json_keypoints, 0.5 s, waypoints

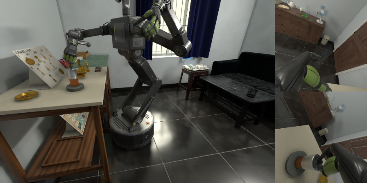R 514 58 940, 37 -6 -93, 19 98 1, 5, tips 14 34 124, 15 61 125, 7 45 63, -10 43 56, -22 42 51. L 251 462 1162, 75 -32 -57, -17 -94 30, 96, tips 15 12 123, 21 -106 124, 4 -106 125, -13 -107 122, -28 -104 102. Base. Camera 678 989 1142, -55 -72 -42, -79 62 -1
{"right": {"points": [469.5, 65.4, 1051.0, 511.9, 45.5, 939.8, 516.6, 69.7, 940.0], "thumb": [14.1, 33.5, 123.7], "index": [15.5, 61.4, 124.6], "middle": [6.7, 45.0, 62.8], "ring": [-9.8, 42.6, 56.1], "little": [-21.8, 41.7, 51.0]}, "left": {"points": [160.9, 500.8, 1230.9, 241.8, 407.9, 1179.8, 261.2, 516.7, 1144.5], "thumb": [15.0, 12.0, 123.1], "index": [21.1, -105.6, 124.2], "middle": [4.0, -106.2, 125.3], "ring": [-12.6, -106.9, 121.5], "little": [-28.2, -104.4, 102.2]}, "base": [0.0, 0.0, 0.000]}

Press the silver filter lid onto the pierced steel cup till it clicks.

{"right": {"points": [470.8, 64.3, 1052.9, 512.3, 46.5, 941.3, 516.1, 66.1, 941.4], "thumb": [16.6, 48.5, 119.2], "index": [17.9, 47.5, 120.1], "middle": [6.6, 45.2, 63.0], "ring": [-9.8, 43.2, 56.4], "little": [-21.7, 41.7, 50.5]}, "left": {"points": [161.7, 500.0, 1231.1, 242.6, 407.2, 1180.0, 261.9, 516.1, 1144.7]}, "base": [0.1, -0.4, -0.001]}
